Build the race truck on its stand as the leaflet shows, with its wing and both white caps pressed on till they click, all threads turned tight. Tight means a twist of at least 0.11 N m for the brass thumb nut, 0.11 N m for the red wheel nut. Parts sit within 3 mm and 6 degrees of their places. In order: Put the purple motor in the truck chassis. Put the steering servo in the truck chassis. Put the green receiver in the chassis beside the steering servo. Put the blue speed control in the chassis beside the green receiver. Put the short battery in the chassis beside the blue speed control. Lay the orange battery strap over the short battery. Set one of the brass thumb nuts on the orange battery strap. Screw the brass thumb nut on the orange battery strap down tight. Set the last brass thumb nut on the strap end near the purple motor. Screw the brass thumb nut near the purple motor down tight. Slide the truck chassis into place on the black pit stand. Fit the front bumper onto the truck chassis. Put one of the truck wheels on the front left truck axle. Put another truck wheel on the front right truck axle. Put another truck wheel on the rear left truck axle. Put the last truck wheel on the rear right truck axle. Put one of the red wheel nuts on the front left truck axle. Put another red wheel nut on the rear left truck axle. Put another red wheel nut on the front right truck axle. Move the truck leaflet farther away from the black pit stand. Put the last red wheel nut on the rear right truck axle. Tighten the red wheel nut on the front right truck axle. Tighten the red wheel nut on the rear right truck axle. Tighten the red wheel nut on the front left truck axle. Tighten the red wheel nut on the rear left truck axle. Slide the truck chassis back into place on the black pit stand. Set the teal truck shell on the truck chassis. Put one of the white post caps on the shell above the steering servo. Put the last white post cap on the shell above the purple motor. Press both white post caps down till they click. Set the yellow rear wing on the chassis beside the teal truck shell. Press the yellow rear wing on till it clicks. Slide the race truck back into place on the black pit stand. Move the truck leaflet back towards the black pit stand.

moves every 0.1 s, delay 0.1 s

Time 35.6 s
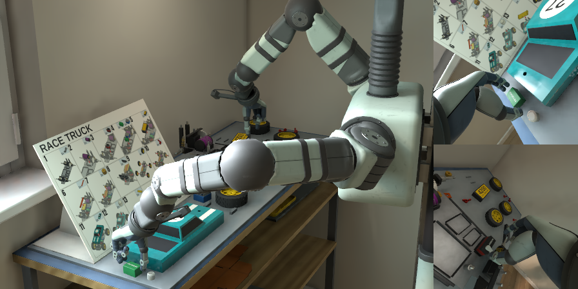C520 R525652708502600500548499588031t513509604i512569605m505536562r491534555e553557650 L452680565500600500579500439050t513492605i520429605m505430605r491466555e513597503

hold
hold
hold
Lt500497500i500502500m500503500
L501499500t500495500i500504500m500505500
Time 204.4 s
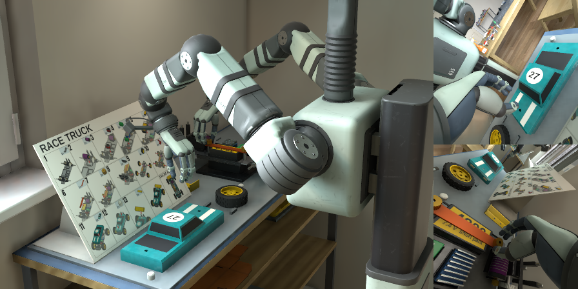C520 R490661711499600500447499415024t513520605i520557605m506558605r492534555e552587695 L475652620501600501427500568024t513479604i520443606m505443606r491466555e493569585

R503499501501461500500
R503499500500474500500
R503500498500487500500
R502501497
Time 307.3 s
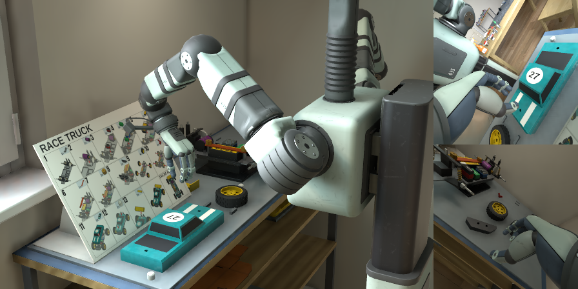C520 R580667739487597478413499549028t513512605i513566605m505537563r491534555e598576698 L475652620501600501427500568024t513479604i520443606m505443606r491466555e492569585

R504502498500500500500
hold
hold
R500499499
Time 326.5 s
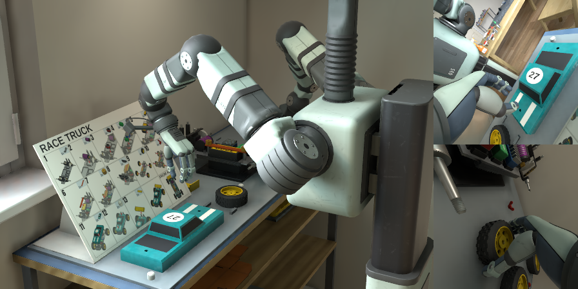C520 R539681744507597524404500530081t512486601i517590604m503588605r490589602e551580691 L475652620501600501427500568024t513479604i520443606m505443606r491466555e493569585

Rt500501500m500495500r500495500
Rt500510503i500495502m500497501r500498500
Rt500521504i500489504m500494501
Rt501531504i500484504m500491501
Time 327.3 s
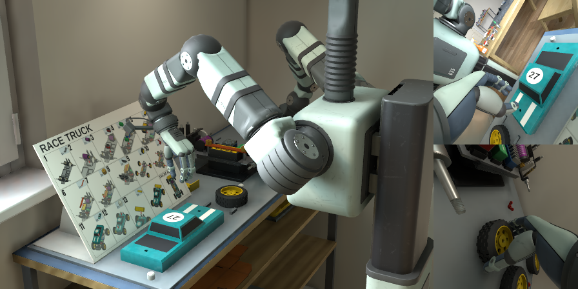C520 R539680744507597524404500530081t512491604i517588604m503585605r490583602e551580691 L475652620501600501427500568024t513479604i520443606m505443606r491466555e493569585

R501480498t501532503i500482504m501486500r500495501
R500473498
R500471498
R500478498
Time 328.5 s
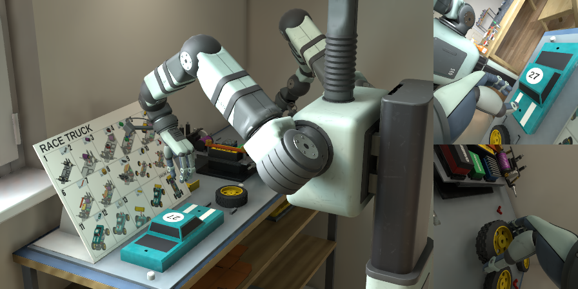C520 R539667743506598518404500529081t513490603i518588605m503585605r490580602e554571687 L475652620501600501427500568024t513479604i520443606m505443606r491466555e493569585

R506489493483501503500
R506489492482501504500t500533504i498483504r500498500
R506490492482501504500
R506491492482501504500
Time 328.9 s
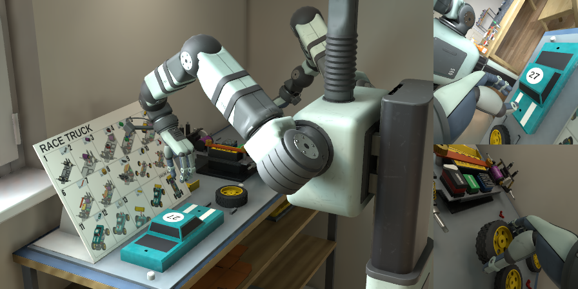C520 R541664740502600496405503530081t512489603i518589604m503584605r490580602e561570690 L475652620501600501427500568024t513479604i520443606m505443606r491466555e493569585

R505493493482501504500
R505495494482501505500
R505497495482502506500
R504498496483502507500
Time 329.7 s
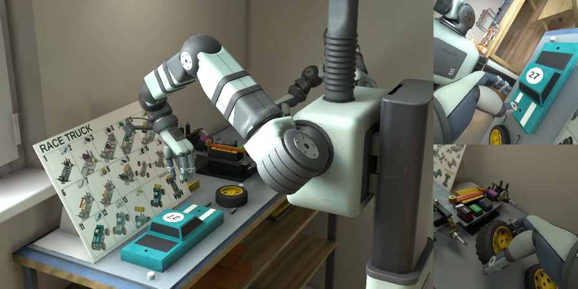C520 R544660736484583446405503532081t512489603i517589604m503584605r489580602e588586703 L475652620501600501427500568024t513479604i520443606m505443606r491466555e493569585

R503499495484502509500
R504499495484503510500
R504500495485503510500
R504500495486503511500
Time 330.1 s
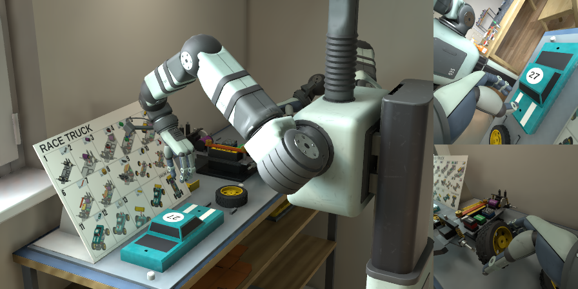C520 R545660734472565430407498535081t512489603i517589604m503584605r489580602e603601705 L475652620501600501427500568024t513479604i520443606m505443606r491466555e493569585

R504500495486503512500
R505499494486504512500
R506497492487504513500
R506496489488504513500
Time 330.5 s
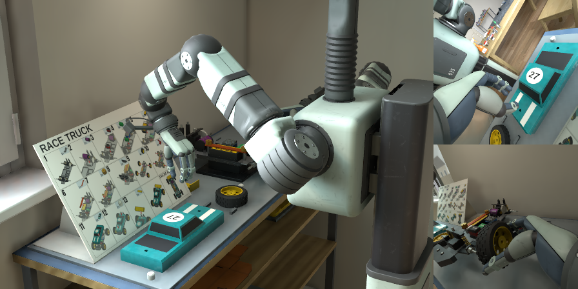C520 R547660733459544420409491541081t512489603i517589604m503584605r489580602e615615702 L475652620501600501427500568024t513479604i520443606m505443606r491466555e493569585

R507496487488503513500t500533504i498483504m502487500r500497500
R507501485489503512500
R506508484490503511500
R503516487493502507500
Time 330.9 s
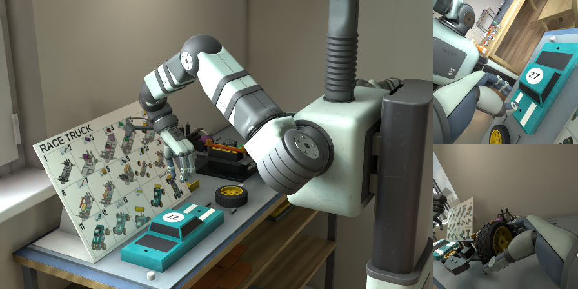C520 R550660728449523417414483548081t512489603i517588604m503584606r489580602e625625696 L475652620501600501427500568024t513479604i520443606m505443606r491466555e492569585

R499519491
R498518494
R498514495
R500508497
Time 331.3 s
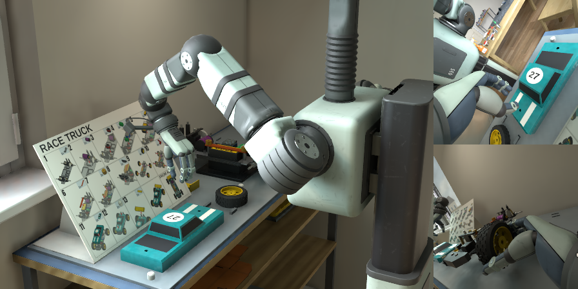C520 R549668725448519417415482549081t512489603i517588604m503584606r489580602e624631695 L475652620501600501427500568024t513479604i520443606m505443606r491466555e492569585

R501502498
R501499498
hold
hold
R500497498499500500500
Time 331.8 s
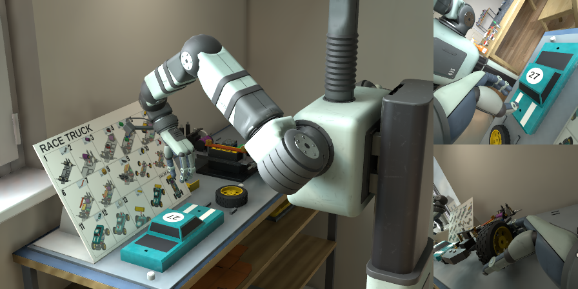C520 R549669725448520417415482549081t512489603i517588604m503584606r489580602e624632695 L475652620501600501427500568024t513479604i520443606m505443606r491466555e492569585

R499497497498500500500
R498497495
R498498494
R498498493
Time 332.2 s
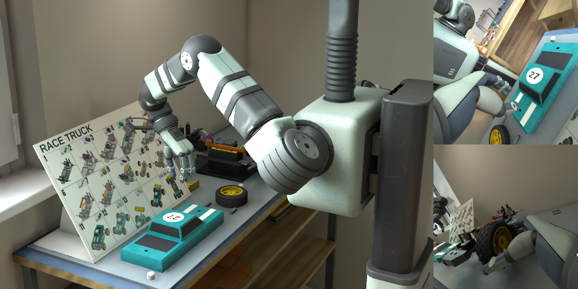C520 R548668724448518416415483549081t512489603i517588604m503584606r489580602e624631694 L475652620501600501427500568024t513479604i520443606m505443606r491466555e492569585

R497498492
Ri499485504
hold
hold
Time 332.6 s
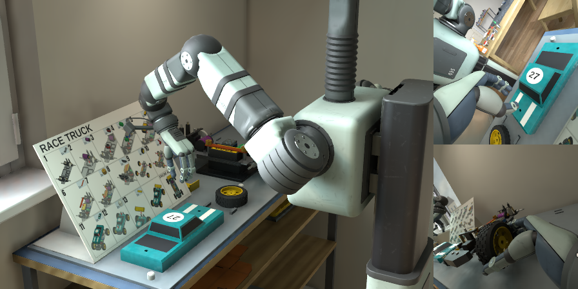C520 R547668723448518416415483549081t512488603i517589604m503584606r489580602e625631694 L475652620501600501427500568024t513479604i520443606m505443606r491466555e492569585

R498498493
R495499488
R493499485500500501500
R493498486
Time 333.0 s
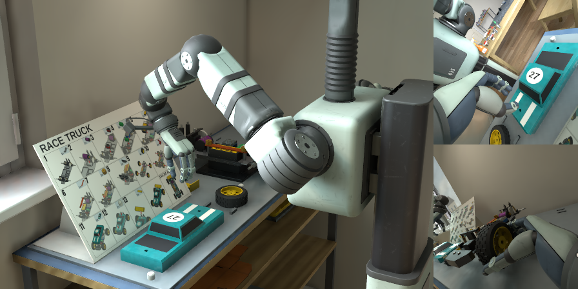C520 R545668719448518416415482549081t512488603i517589604m503584606r489580602e626630694 L475652620501600501427500568024t513479604i520443606m505443606r491466555e492569585

R496498490
hold
hold
hold
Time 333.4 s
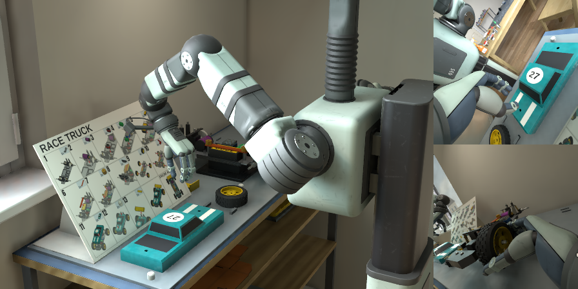C520 R544668717448517416415482549081t511488602i517588604m503584606r489580602e626629694 L475652620501600501427500568024t513479604i520443606m505443606r491466555e492569585

R501498497t501525505i499489503m501491500
R501499496t500508502i499496501m501497500r500499500
R502499496t501500500i500501500m500501500r500501500
Rt501500500
R504499499i500501500m500501500r500502500
R506498503t500500499m500501500
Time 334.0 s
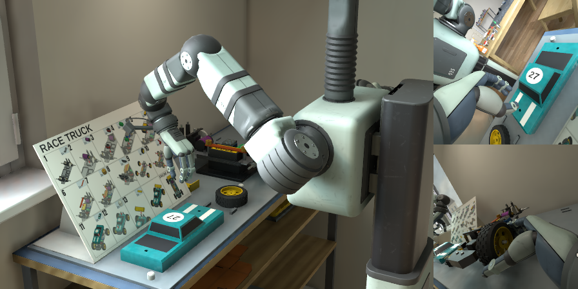C520 R545668717448517416415482549081t511486602i517591604m503586606r489581602e626629694 L475652620501600501427500568024t513479604i520443606m505443606r491466555e492569585

R510496510t500497498i500502498m500503500r500503500
R513494517t500495497i500505497m501508498r500507500
R514494520t501497498i500505497m501510495r500510499
R513494519t501500500m501507497r500511497
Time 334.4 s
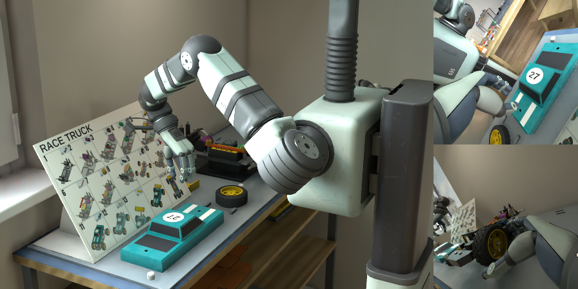C520 R549667724448517416415482549081t512483599i517595601m503594603r489589602e625631694 L475652620501600501427500568024t513479604i520443606m505443606r491466555e492569585

R509495511m500502499
R504497503
Rm500499500
hold
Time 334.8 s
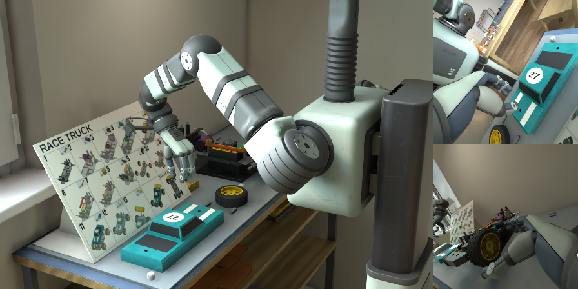C520 R551666727448517416415482549081t512484600i517596600m503596602r489596599e624632694 L475652620501600501427500568024t513479604i520443606m505443606r491466555e492569585

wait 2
Lt500501501i501497500
Lt500513502i501483500m500491500r500501505
Lt500532498i499468496m500475499r499494523
Lt499542490i498457487m499461493r498460541
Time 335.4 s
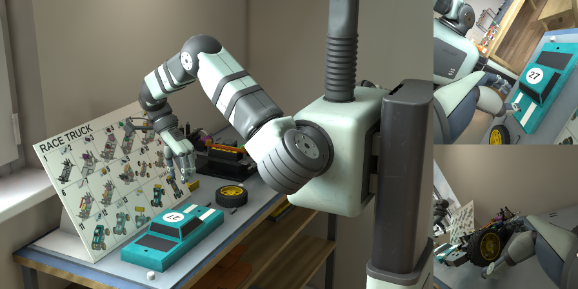C520 R551666727448517416415482549081t512484600i517596600m503595602r489596599e624632694 L475652620501600501427500568052t512493606i520425605m505432606r491467564e492569585

Lt499538484i497468487m498460487r497436530
Lt500523486i498480488r499437508
Lt501510491m499485491r501463494
Li500496497r501484493
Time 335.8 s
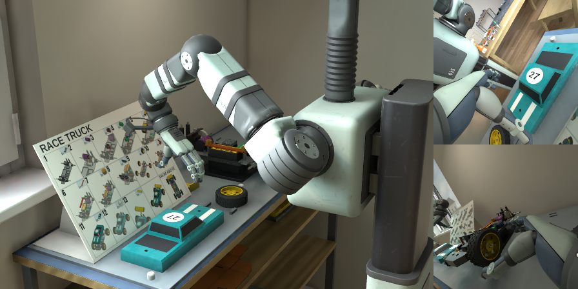C520 R551666727448517416415482549081t512484600i517596600m503595602r489596599e624632694 L475652620501600501427500568081t512530590i517392591m503392593r489398593e492569585

Lr500491495
L504500502501497500500t500497502i500503503m500505504r500502503
L511502508502493500500t500494506i500507506m500509507r500504504
L517504513503488499500t500491508i500510508m500511508
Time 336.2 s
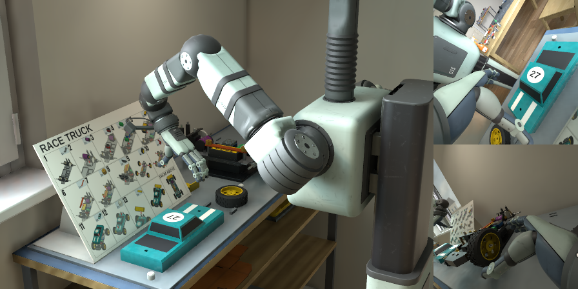C520 R551666727448517416415482549081t512484600i517596600m503595602r489596599e624632694 L477652622501600502424499565081t513528592i517393593m503394595r489395593e492569584

L522505517504484499500t500491507i500506505m500505504r500505504
L523505519504481499500t500496503i500502501m500501500r500505503
L521504517505481499500t500500499i500505502m500502501
L519503515505481499500t500505496i500503501m500502501
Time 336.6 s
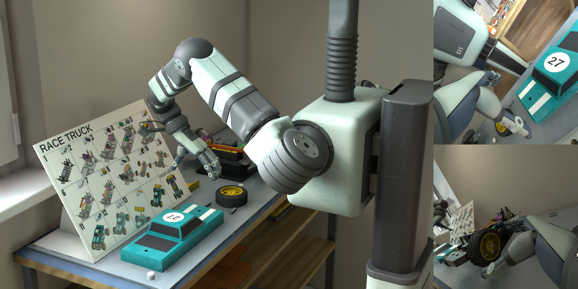C520 R551666727448517416415482549081t512484600i517596600m503595602r489596599e624632694 L486655630501600508410497544081t513521598i517400598m503400599r489400596e488570581

L517503513505481499500t500501499
L516503512505480499500t500497502i500499500m500499500
L516503512505481499500t500493503i500502501m500502500
L515503511505481499500t500500499i501500500m500501500
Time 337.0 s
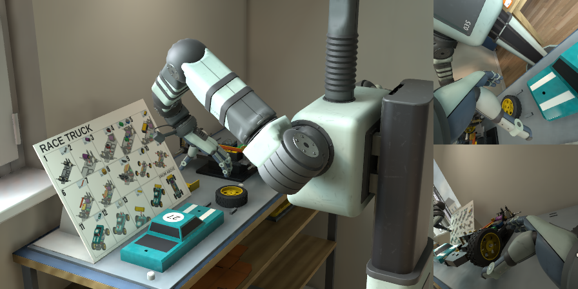C520 R551666727448517416415482549081t512484600i517596600m503595602r489596599e624632694 L493656636498599514401496517081t513520598i517402599m503401600r489401596e485570577

L515504511505481499500t500500501m500499500
L515505511505481499500t500496502i500503501m500501500
L516506512505481499500t500500501i499500500m500499500
L519510514505481499500t500497501i499500500m500501500e495506499
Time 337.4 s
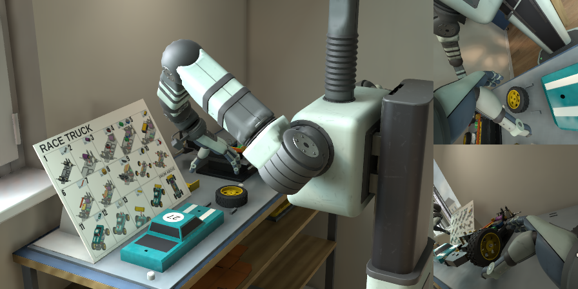C520 R551666727448517416415482549081t512484600i517596600m503595602r489596599e624632694 L499658642495598520401497489081t513518599i518404599m503402600r489401596e483570574

L523515518505481499500t500502499i500498499m500499500e496510505
L524519520504483499500
L522519519503487500500
L517515514502491500500
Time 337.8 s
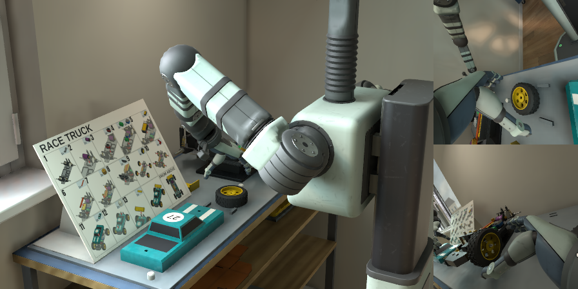C520 R551666727448517416415482549081t512484600i517596600m503595602r489596599e624632694 L508666650490597523406499465081t513519598i518402599m503401600r489401596e483574578

L509507506
hold
hold
hold
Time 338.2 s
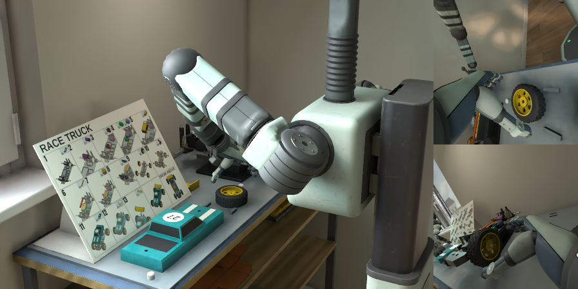C520 R551666727448517416415482549081t512484600i517596600m503595602r489596599e624632694 L510667652490597523408499462081t513519598i518402598m503401600r489401596e483575579

hold
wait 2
L499499498
hold
hold
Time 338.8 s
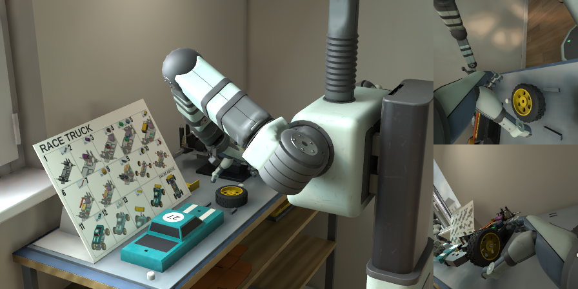C520 R551666727448517416415482549081t512484600i517596600m503595602r489596599e624632694 L510667652490597523408499462081t513519598i518402598m503401600r489401596e483575579

hold
L500511503
L500522506501500500500
L499526506
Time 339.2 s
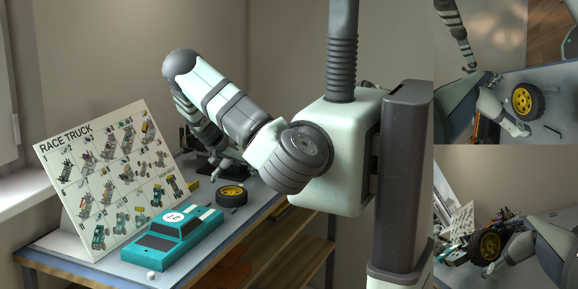C520 R551666727448517416415482549081t512484600i517596600m503595602r489596599e624632694 L509670653490597523408499462081t513519598i518402598m503401600r489401596e482578582

L498521504
L499517503
L500515502
L500509501
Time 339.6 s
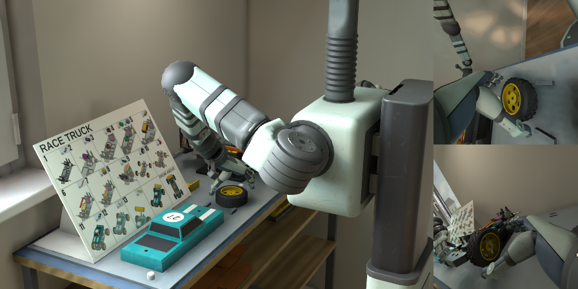C520 R551666727448517416415482549081t512484600i517596600m503595602r489596599e624632694 L509679655490597524407500462081t513519598i518402598m503401600r489401596e482585585

hold
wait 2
L500499499
Lt500499501m500501501r500500501
Lt500495502i500503502m500505503r500504503
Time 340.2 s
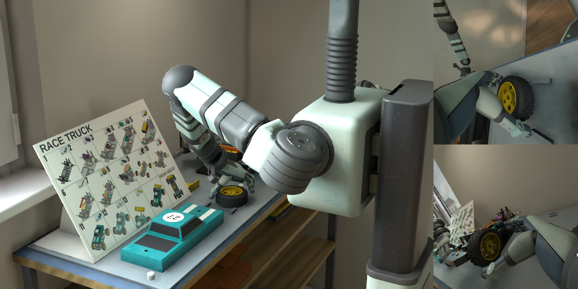C520 R551666727448517416415482549081t512484600i517596600m503595602r489596599e624632694 L509681656490597524408500462081t513519598i518402598m503401600r489401597e482585586

hold
Lt500497502i500503502m500505503r500506503
Li500503502m500505503r500505503
Li500503502m500505502r500505503
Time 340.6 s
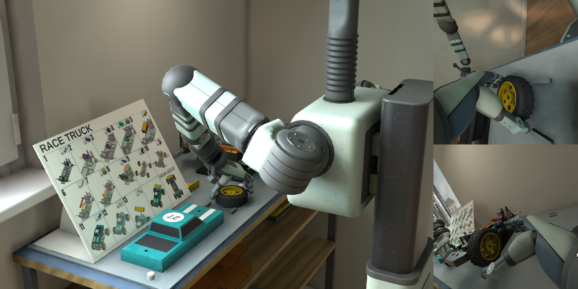C520 R551666727448517416415482549081t512484600i517596600m503595602r489596599e624632694 L509681656490597524408500462081t513515601i518405601m504408604r490407600e482585586

Lt500497501i500504502m500505501r500505502
Lt500494503i500504503m500505501r500506501
Lt500495502i500504502m500505500r500505500
Lt500496502i500504502m500505500r500504500
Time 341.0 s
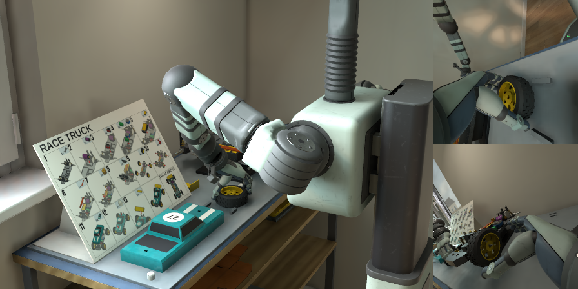C520 R551666727448517416415482549081t512484600i517596600m503595602r489596599e624632694 L509681656490597524408500462081t513512603i518409603m504414605r490414602e482585586

Lt500499500i501500500m499500500
Lt500488503i500505502m500502501
Lt501475504i499512503m500505500
Lt501468505i499516504m500509501
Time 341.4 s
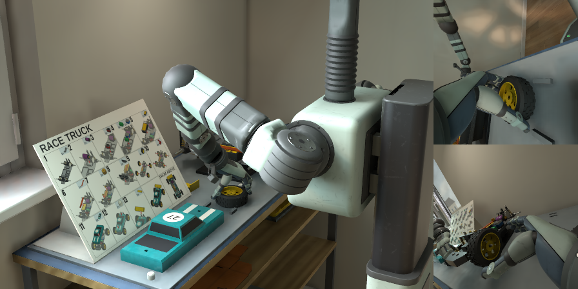C520 R551666727448517416415482549081t512484600i517596600m503595602r489596599e624632694 L509680655489596524408499462081t513512603i518410604m503414605r490416602e482585586

Lt501474504i499513503
L501498499t500475503i499513503m500510501
L501494499t500475502i499514503m500511500
L501485499t500474502i500515503
